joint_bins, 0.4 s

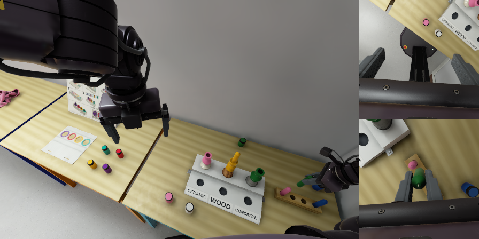R joints 32 108 -84 99 -24 18 58, 281 -565 1016, 25 15 -96, 51 -86 0, 19. L joints 162 12 -132 119 -36 51 -164, 375 40 1336, 0 0 -100, 0 -100 0, 110. Torso joints 943. Base. Camera 131 -16 1652, 65 -11 -75, -16 -99 0

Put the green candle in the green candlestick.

136 133 162 173 94 97 159 22 128 128 128 128 128 128 128 255 127 128 128 128
